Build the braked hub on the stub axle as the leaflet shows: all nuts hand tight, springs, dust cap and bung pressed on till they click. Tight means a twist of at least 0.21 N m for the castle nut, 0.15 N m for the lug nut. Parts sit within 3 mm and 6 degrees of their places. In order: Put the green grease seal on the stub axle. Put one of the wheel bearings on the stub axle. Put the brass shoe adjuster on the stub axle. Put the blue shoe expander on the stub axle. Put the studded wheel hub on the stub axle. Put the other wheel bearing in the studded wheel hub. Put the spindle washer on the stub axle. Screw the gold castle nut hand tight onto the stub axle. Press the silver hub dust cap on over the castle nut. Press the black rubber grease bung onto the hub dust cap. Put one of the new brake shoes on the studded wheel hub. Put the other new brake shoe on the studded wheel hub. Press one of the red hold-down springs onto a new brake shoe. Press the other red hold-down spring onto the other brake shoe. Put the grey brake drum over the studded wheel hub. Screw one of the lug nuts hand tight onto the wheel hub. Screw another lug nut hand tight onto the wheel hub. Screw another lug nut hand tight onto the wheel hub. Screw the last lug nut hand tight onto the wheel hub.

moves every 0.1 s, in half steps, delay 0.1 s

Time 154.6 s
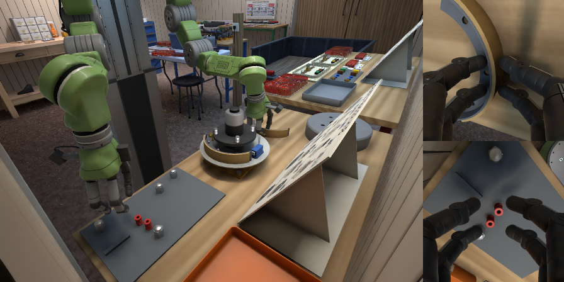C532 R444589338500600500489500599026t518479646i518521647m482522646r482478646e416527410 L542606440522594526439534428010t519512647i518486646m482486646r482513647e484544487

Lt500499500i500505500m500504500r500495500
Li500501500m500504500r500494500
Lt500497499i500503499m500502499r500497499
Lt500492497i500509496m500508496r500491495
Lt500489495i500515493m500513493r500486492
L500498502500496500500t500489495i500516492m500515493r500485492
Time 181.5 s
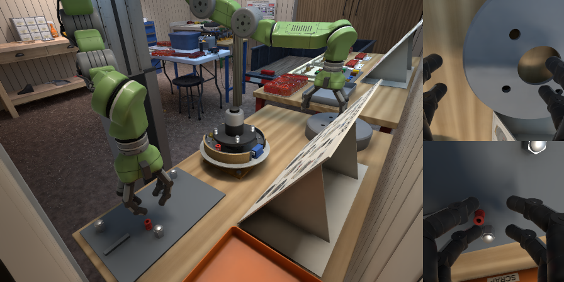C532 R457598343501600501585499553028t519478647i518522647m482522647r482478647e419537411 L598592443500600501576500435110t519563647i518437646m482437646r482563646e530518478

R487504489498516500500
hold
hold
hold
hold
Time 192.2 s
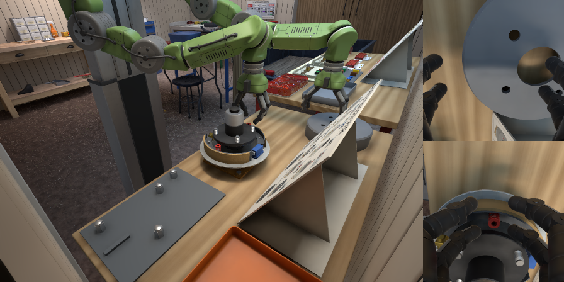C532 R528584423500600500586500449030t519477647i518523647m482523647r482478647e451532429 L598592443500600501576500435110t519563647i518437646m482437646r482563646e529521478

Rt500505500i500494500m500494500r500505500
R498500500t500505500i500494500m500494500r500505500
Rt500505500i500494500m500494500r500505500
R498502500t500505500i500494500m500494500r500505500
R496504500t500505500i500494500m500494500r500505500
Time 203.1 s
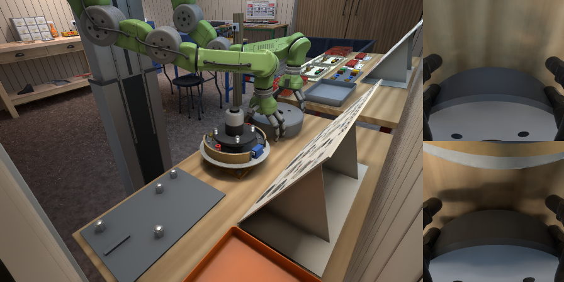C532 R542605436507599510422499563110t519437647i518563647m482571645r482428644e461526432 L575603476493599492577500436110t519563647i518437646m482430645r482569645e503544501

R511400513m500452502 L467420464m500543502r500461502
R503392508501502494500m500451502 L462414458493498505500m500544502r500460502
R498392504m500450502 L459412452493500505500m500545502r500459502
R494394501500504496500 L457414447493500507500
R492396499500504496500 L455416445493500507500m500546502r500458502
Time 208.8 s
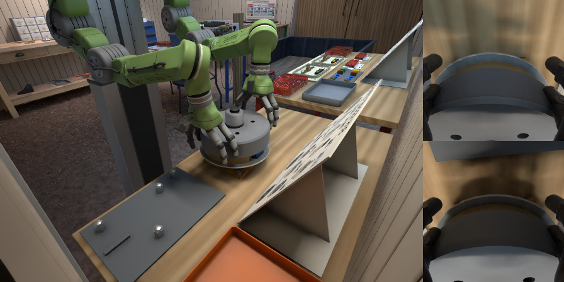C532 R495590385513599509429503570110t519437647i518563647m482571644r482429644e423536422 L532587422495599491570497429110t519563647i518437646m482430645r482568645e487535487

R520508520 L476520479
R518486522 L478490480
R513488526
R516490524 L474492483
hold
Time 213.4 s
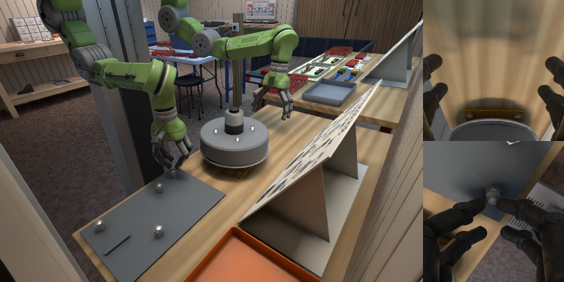C532 R466603387501600501402500519019t519481646i518516645m482518645r482481646e405537434 L552593450488599488575501434110t519563647i518437646m482437647r482562647e492537496

R498520502r500498500
R498512500
R498506500
hold
hold
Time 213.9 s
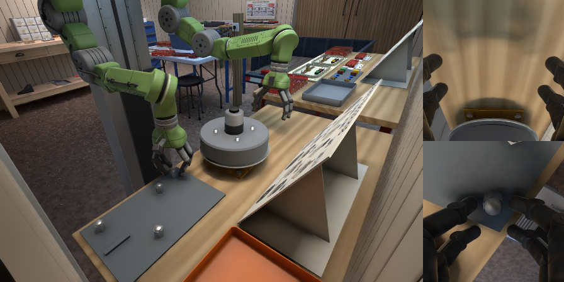C532 R466607387501600500402500519031t519477647i518524647m482523647r482477647e405539434 L552593450488599488575501434110t519563647i518437646m482437647r482562647e492537496

Rt500502500i500499500
Rt500507500i500494500
Ri500491498
Ri500491497
Ri500491497
Ri500491497
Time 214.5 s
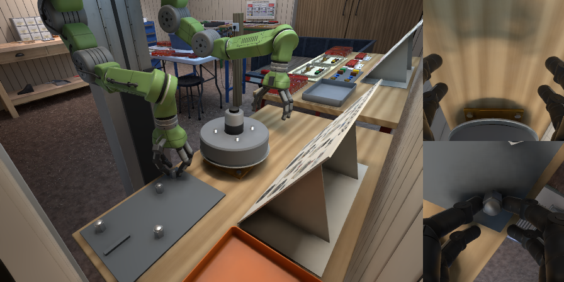C532 R466608386501600500402501519017t519483647i518516645m482523647r482476647e405539434 L552593450488599488575501434110t519563647i518437646m482437647r482562647e492537496

Rt500502499i500491497
Rt500504498i500491496
Rt500506497i500491496
Rt500508497
Rt499510497
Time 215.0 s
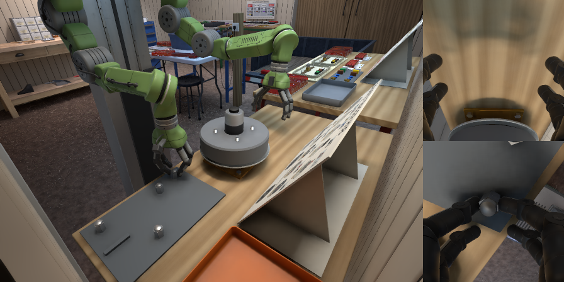C532 R466608387501600500402501519015t519482647i518512643m482523647r482476647e405539434 L552593450488599488575501434110t519563647i518437646m482437647r482562647e492537496

hold
hold
R500488504500492500500
R503472506500482500500
R511446511500464500500
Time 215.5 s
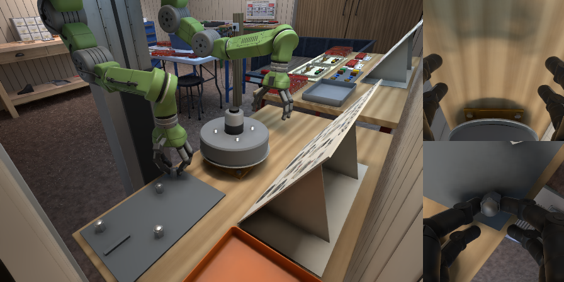C532 R466606387501600500401501515014t518483647i518513644m482523647r482476647e405538434 L552593450488599488575501434110t519563647i518437646m482437647r482562647e492537496

R518424516500450500500e507464495 Le500502500
R526406525500436502500
R533400532500430502500
R544406539500426500500e524478486
R555418548500426500500e534494483 Le502498500
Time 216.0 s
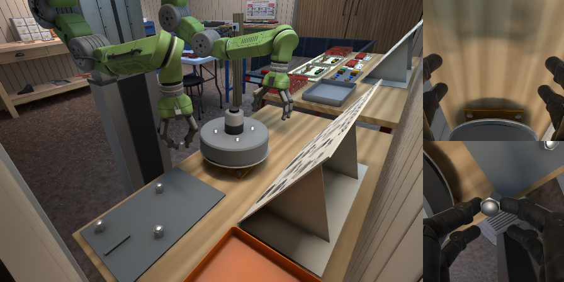C532 R471587392500600500404500471014t518483647i518513644m482524647r482476647e406530433 L552594450488599488575501434110t519563647i518437646m482437647r482562647e492537496

R570446561502434502500e544500482
R581474571502446502500
R587494575502468500500
R589496577
R581498575
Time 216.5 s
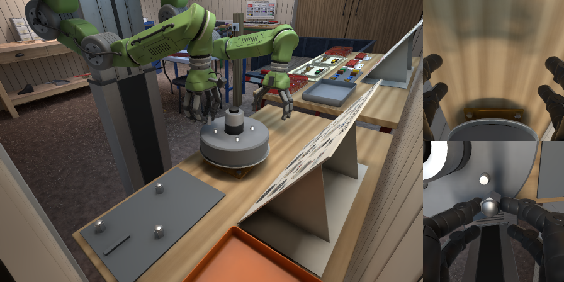C532 R492576409499600499431499427014t518483647i518513644m482524647r482476647e418528430 L552593450488599488575501434110t519563647i518437646m482437647r482562647e492537496

R572498566
R553500548
R537500532
R516500518
R503498506500500498500
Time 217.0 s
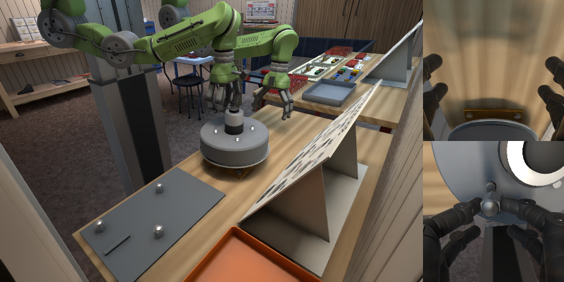C532 R506576423499600500431499427014t518483647i518513644m482524647r482476647e431528430 L552594450488599488575501434110t519563647i518437646m482437647r482562647e492537496

R498498500
hold
hold
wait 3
L498498500
R496498500
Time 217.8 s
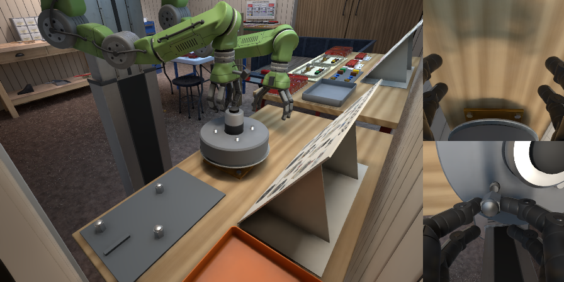C532 R507576423500600500431500427014t518483647i518513644m482524647r482476647e431528431 L552593450488599488575501434110t519563647i518437646m482437647r482562647e492537496

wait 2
R501506490509502491500e486506495
R502510484518506482500
R499510486514506483500
R498508496
R498510500
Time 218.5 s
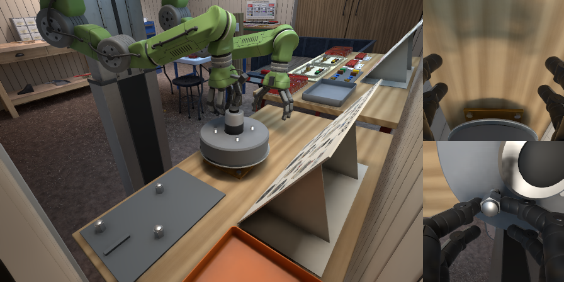C532 R507577421508599508430511430014t518483647i518513644m482524647r482476647e428531429 L552593450488599488575501434110t519563647i518437646m482437647r482562647e492537496

R498512502
R498510502
R498508502
R498508500
R498506500
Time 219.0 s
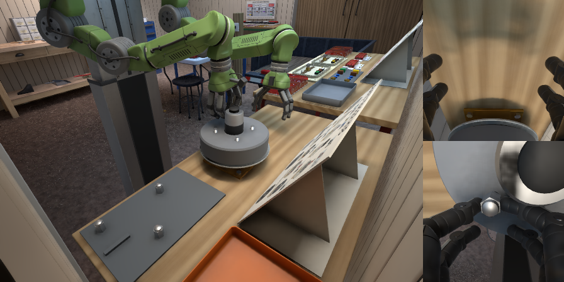C532 R508580421509599508430512430014t518483647i518513644m482524647r482476647e427532429 L552593450488599488575501434110t519563647i518437646m482437647r482562647e492537496

R496504500
R496504500502506500500
R502504504502538500500
R505504509500574500500t501501500
R509504509500594500500t502502499
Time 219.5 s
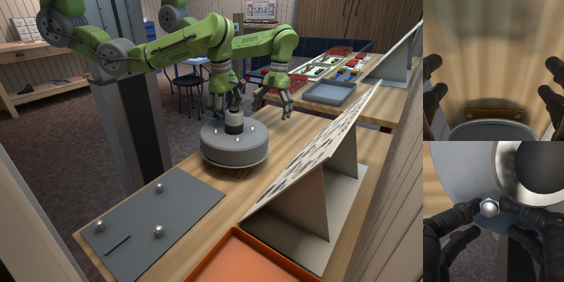C532 R508581421510599508423513437014t517483647i518513643m482524647r482476647e427533429 L552593450488599488575501434110t519563647i518437646m482437647r482562647e492537496

R511502507500600500500t503503499
R514502505500600500500t503506498
R514500503500598500500t502509497
R514500499500598500500t500511496
R513500495500592500500
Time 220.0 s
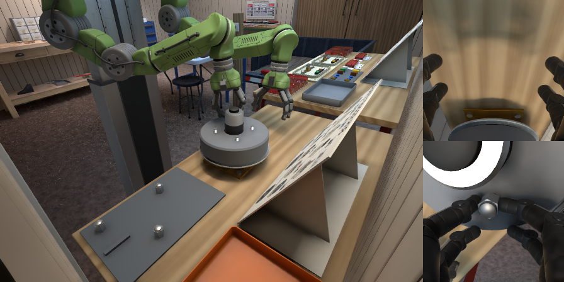C532 R511581423512599497402512516014t521481647i518512643m482524647r482476647e429537431 L552593450488599488575501434110t519563647i518437646m482437647r482562647e492537496

R506500497500560500500
hold
hold
hold
R508496503509490509500t498501500i500507504m500495500r500505500
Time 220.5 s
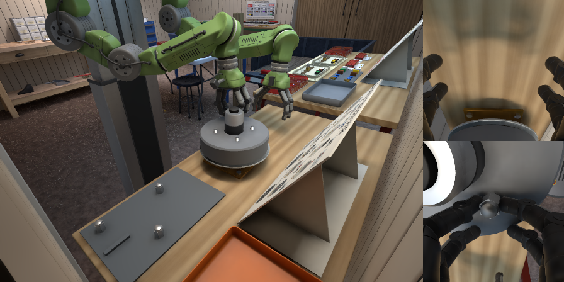C532 R513581422509599492419512557014t520482647i518512643m482524647r482476647e432538432 L552593450488599488575501434110t519563647i518437646m482437647r482562647e492537496

R517492508516480520500
R514492518512468515500m500494500r500505500
R503494526505458507500m500494500r500505500
R481498528502440500500m500495500r500505500
R464498520500428500500t500515494i500478491m500480491r500520492
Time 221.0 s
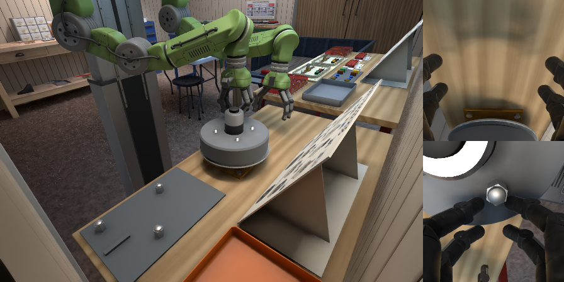C532 R515580426500600500408500539020t518483647i518520647m482517647r482482647e440533431 L552594450488599488575501434110t519563647i518437646m482437647r482562647e492537496

R457500508500432500500t500503500i500497500m500498500r500502500
R465498492500448500500t500503499i500495498m500495498r500505498
R482498458500470500500t500494502i500506503m500507503r500493503
R501498432t500497501m500505502
R522500438t501497501
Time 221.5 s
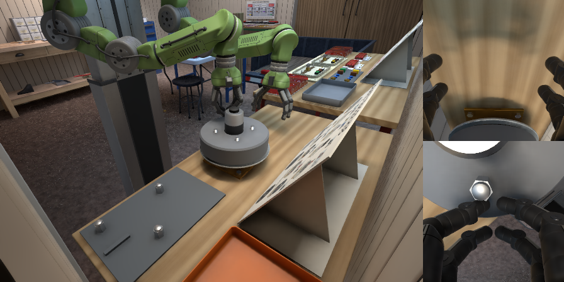C532 R508580427500600500400500491006t518489645i518511645m482509645r482491645e432532431 L551593450488599488575501434110t519563647i518437646m482437647r482562647e492537496

R532502459i500501501
R518502522t502506498
R497498564t501502500
R474498562
R467496529500500498500i500492498
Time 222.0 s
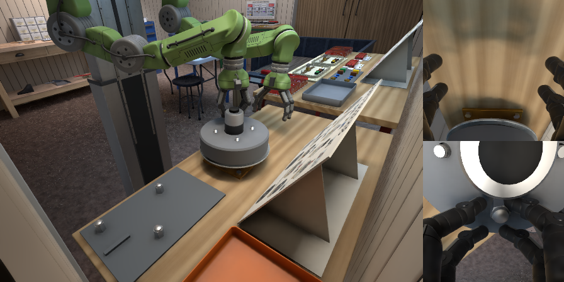C532 R512581423499600500401499490019t518486646i518521648m482513647r482486646e437531430 L552594449488599488575501434110t519563647i518437646m482437647r482562647e492537496

R479498472
R499500434i500499500
R522502438
R530504467t502508497
R517500526t501505498
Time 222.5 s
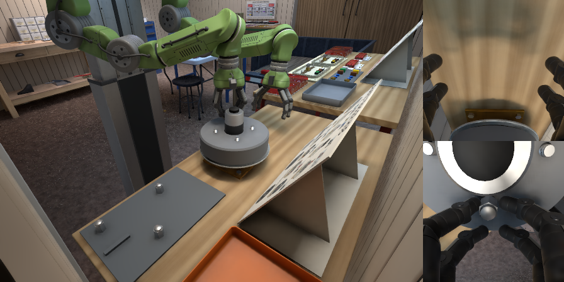C532 R510580420500600501401500489015t518482648i518514647m482514647r482486646e435531429 L552593451488599488575501434110t519563647i518437646m482437647r482562647e492537496

R497498568t500501500
R473498564
R467496527i500491497
R479498470t500499500
R499500432i500499499
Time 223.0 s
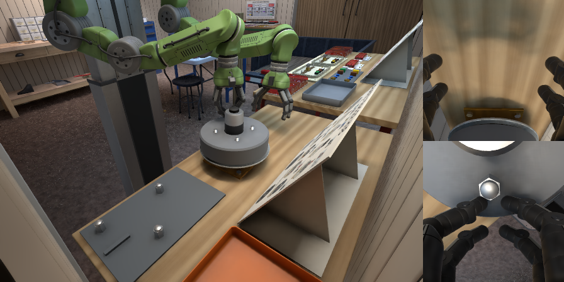C532 R509580427500600500401500489012t519487647i518515647m482514647r482486646e433532431 L551593450489599488575501434110t519563647i518437646m482437647r482562647e492537496

R520502438
R527504471t502508498i500501501
R517500530
R497498570
R474496562i500498499
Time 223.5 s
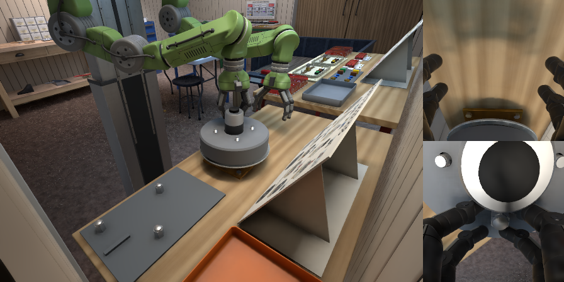C532 R513581420500600501401500489014t518486647i518516647m482514647r482486646e437531429 L552594449488599488575501434110t519563647i518437646m482437647r482562647e492537496

R467494525t500499500i500491497
R479500468i500496499
R499500432i500499500
R520502440
R527504473t502508498
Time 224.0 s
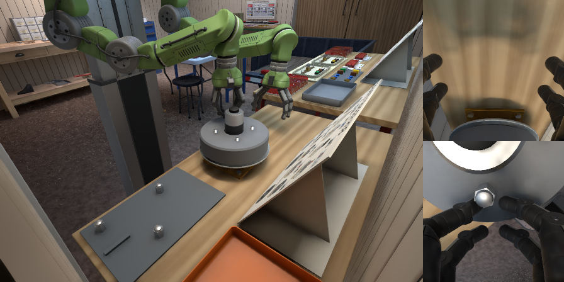C532 R509580422500600501401501489019t517478649i518513646m482514647r482486646e434532430 L552593451488599488575501434110t519563647i518437646m482437647r482562647e492537496

R517500530t501505499
R497498570t500501500
R476496562
R467496525i500492497e469498507 Le502502498
R477500468i500497499
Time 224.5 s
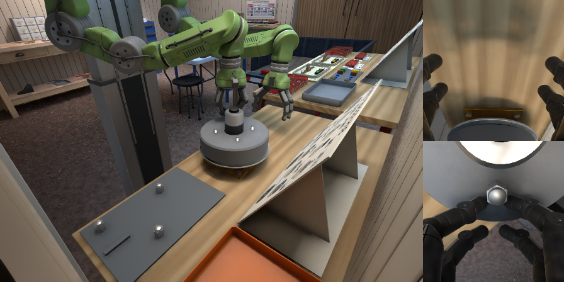C532 R511580427500600500401500489014t519486647i518517647m482514647r482486646e435532431 L552593449489599488575501434110t519563647i518437646m482437647r482562647e492537496

R499500432
R520500440
R527502473t502508497
R517500530t501505498
R497498568t500501500
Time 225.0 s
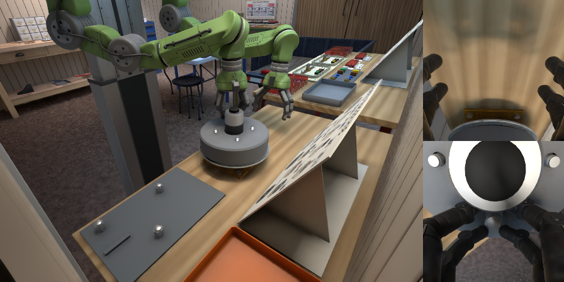C532 R512581418500600501401500489013t518485647i518514646m482514647r482486646e437530429 L552594450488599488575501434110t519563647i518437646m482437647r482562647e492537496

R476498562
R467496525i500491498
R477498468i500496499
R497500431i500499500
R520502440
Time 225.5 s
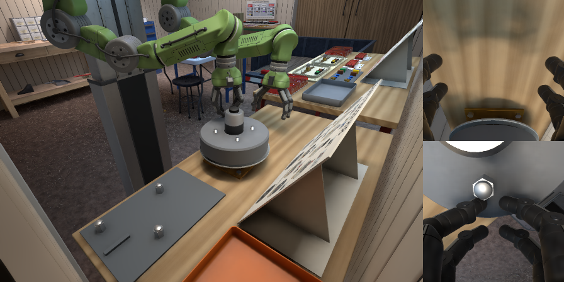C532 R508580426500600501401500489012t518485647i518513647m482514647r482486646e432532431 L552593451488599488575501434110t519563647i518437646m482437647r482562647e492537496

R527504471t502508497
R517500530t501505498
R499496568t501501499
R476498562
R467496531i500492497
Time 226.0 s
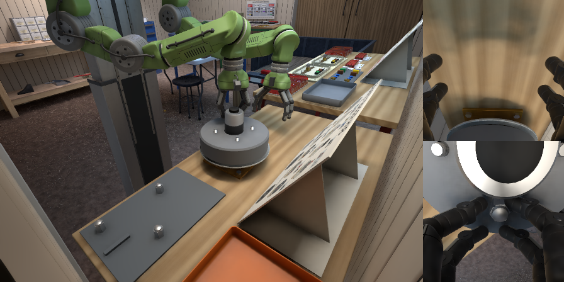C532 R513581421500600500401500490017t518487646i518520648m482514647r482486646e436531430 L552594449488599488575501434110t519563647i518437646m482437647r482562647e492537496

R473500507t500499501
Ri500499500
R498500496
hold
hold
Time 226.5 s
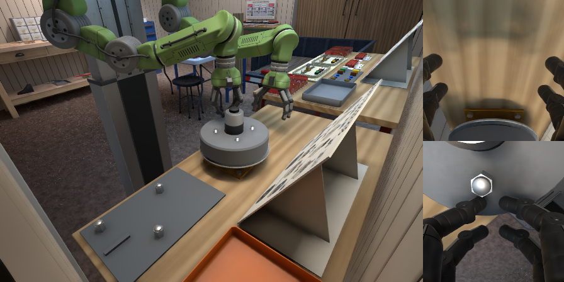C532 R508581428500600501401500489012t519486647i518514647m482514647r482486646e432532432 L552593450488599488575501434110t519563647i518437646m482437647r482562647e492537496

hold
hold
R496498504
hold
hold
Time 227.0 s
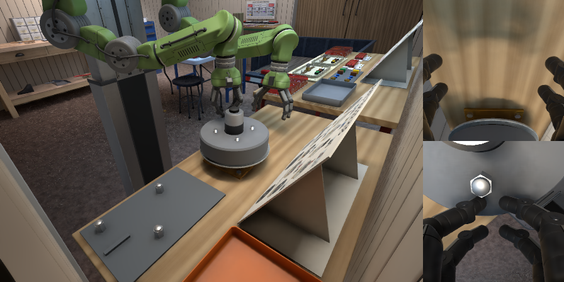C532 R507581428500600501401500489012t519486647i518514647m482514647r482486646e432532432 L552593450488599488575501434110t519563647i518437646m482437647r482562647e492537496

hold
hold
R502498462
R509498431500502500500
R524498438t500502499
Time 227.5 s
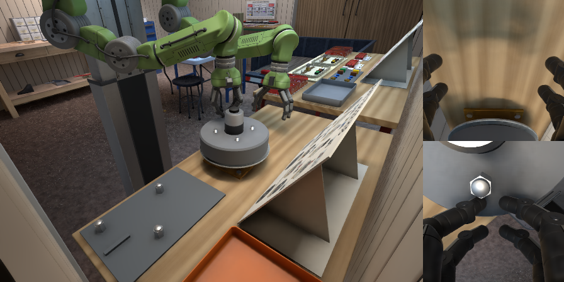C532 R508581426500600501401500489014t518484647i518514647m482514647r482486646e432532431 L552593450488599488575501434110t519563647i518437646m482437647r482562647e492537496

R529502475t502509497
R519500530
R499498568t500501500
R476498562
R467496525t500499500i500490497
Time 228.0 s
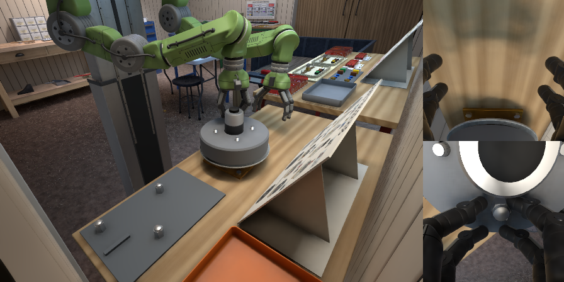C532 R512581424499600501400499490020t519487646i518523649m482514647r482486646e437531430 L552594449488599488575501434110t519563647i518437646m482437647r482562647e492537496

R475500469
R497500433i500499499
R518502440
R527504475t501508498i500501500
R519498532
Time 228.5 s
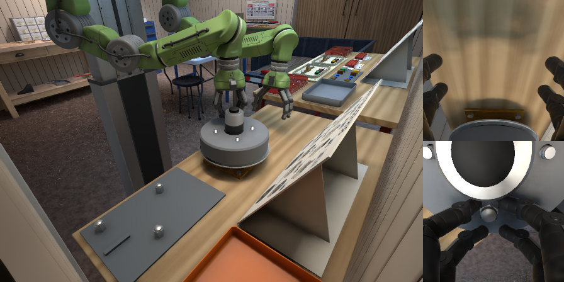C532 R511581419500600501401500490014t518483647i518513646m482514647r482486646e435531429 L552593451488599488575501434110t519563647i518437646m482437647r482562647e492537496

R499496568t500501500
R476496562
R467496525i500490498
R477500469i500496499
R497502431
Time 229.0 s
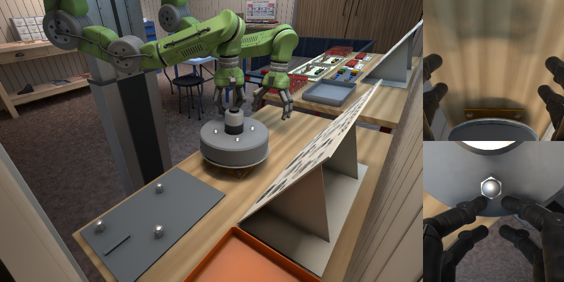C532 R509580427500600500400500490013t519486646i518515647m482514647r482486646e433532431 L551593450488599488575501434110t519563647i518437646m482437647r482562647e492537496

R520502440
R527504473t502508498
R517498532
R497496570t500501500
R476496562t500499500
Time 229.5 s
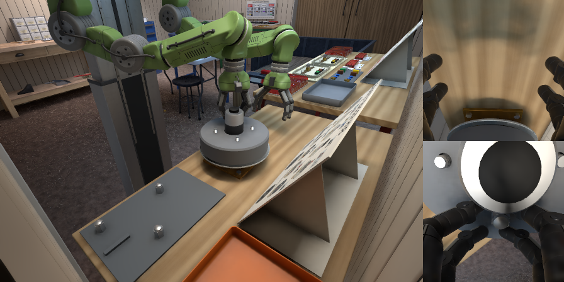C532 R513581420499600501400500490013t519487647i518516647m482514647r482486646e438531429 L552594449488599488575501434110t519563647i518437646m482437647r482562647e492537496

R469496525i500491498
R477500469
R497502431i500499500
R520502440
R527502475t501508498
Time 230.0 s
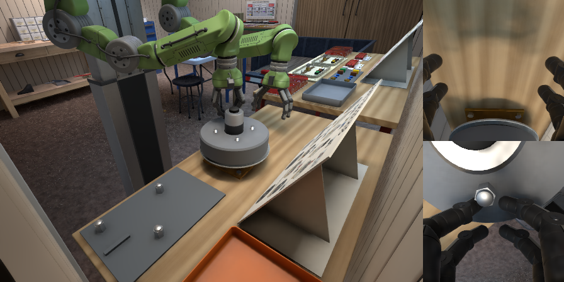C532 R509580422500600501401500489019t517479649i518513646m482514647r482486646e434532430 L552593451488599488575501434110t519563647i518437646m482437647r482562647e492537496

R517498532
R499496568t500501500
R476498562
R469496525i500491497
R477500469i500496499
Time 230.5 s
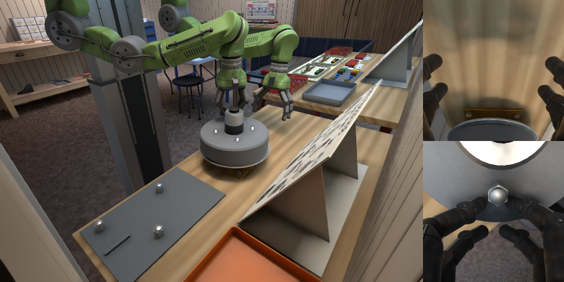C532 R511581427500600500400500490015t518486647i518517648m482514647r482486646e435532431 L551593449488599488575501434110t519563647i518437646m482437647r482562647e492537496

R497502433i500499500
R518502440
R527502473t502508497
R517498530
R499496570t500501500
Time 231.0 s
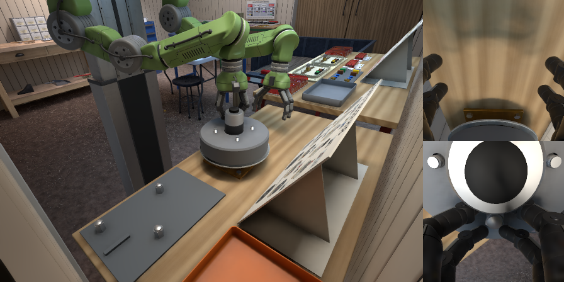C532 R512581418499600501400500490012t519486647i518514647m482514647r482486646e437531429 L552594450488599488575501434110t519563647i518437646m482437647r482562647e492537496

R476498562
R467498525i500491497
R477500469t500499500
R497500433i500499500
R520500440
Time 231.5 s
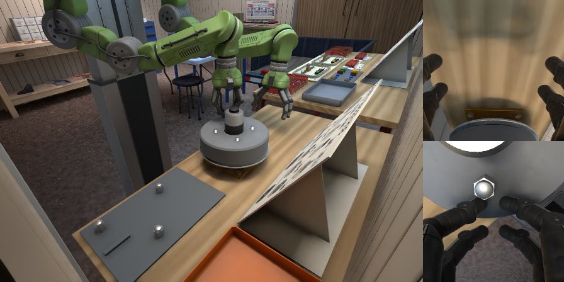C532 R508581426500600501401500490013t518485647i518514646m482514647r482486646e433532431 L552593451488599488575501434110t519563647i518437646m482437647r482562647e492537496

R527502471t502508498
R517500530
R499498570t500501500
R475498564
R466498533i500491497
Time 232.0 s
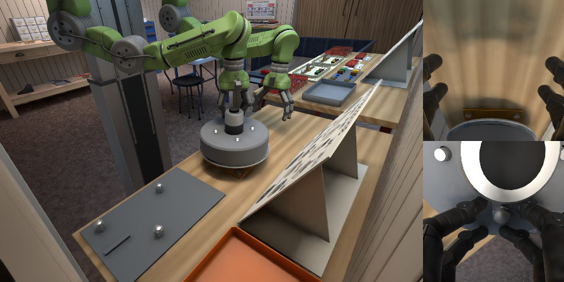C532 R513581422500600500400500490020t519486647i518522649m482514647r482486646e437531430 L552594449488599488575501434110t519563647i518437646m482437647r482562647e492537496

R479498472
R499500434
R518502440
R528504467
R517500528t501504498
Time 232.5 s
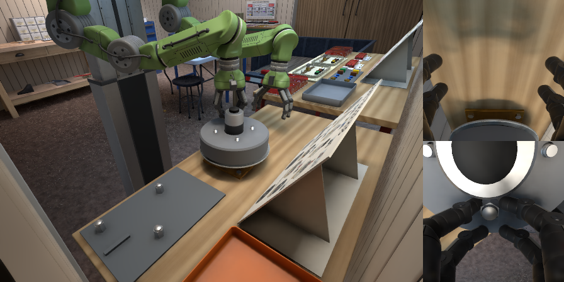C532 R511581420500600501401500490015t518483648i518514646m482514647r482486646e435532429 L552593451488599488575501434110t519563647i518437646m482437647r482562647e492537496

R499496568t500501499
R475496564
R466496535i500491498
R475498509
Ri500499500
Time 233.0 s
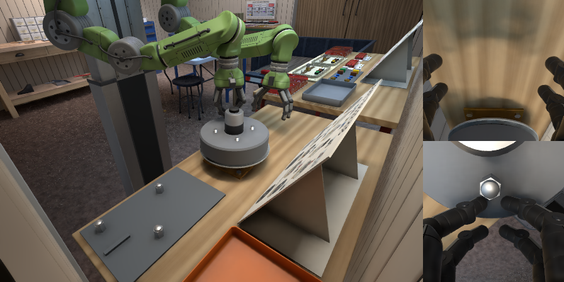C532 R509581428500600500400500490012t518486646i518515647m482514647r482486646e433533432 L551593450489599488575501434110t519563647i518437646m482437647r482562647e492537496

hold
hold
hold
R496498502
R502500504498502500500t500494500i500507500m500506500r500494500e504492500 Le500502500
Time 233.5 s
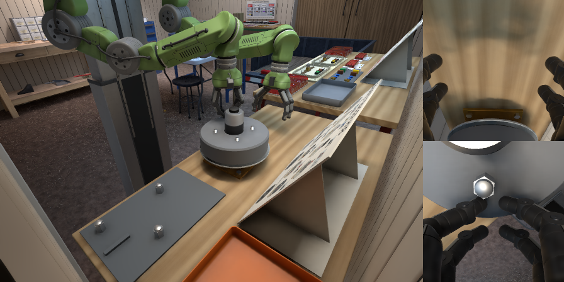C532 R508581427500600501400500490011t518486646i518514646m482514647r482486646e433533432 L552594450488599488575501434110t519563647i518437646m482437647r482562647e492537496

R516502506498504500500t500491500i500509500m500509500r500491500
R519502506498508500500
R514500501500510498500r500496500
R504500498500510498500
R500498500500508498500
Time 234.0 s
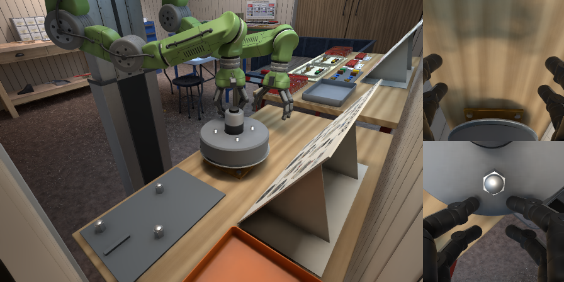C532 R511582428500600500400500495028t518478646i518522646m482522647r482478646e435532432 L552594450488599488575501434110t519563647i518437646m482437647r482562647e492537496

R499498494500506500500
R498498482
R499498474
R498498476
R498500482
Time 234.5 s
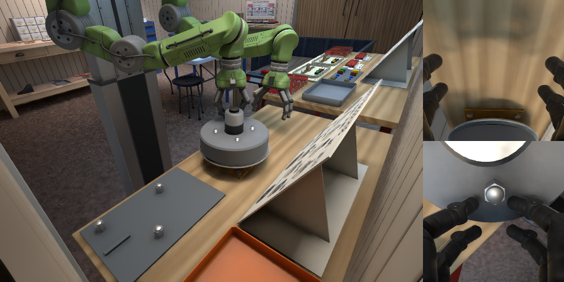C532 R512581425500600500400500500029t518478646i518522646m482522647r482478646e436532431 L552593450488599488575501434110t519563647i518437646m482437647r482562647e492537496

R497500492
hold
hold
Rt500518499i500485498
Rt500528491i500480492
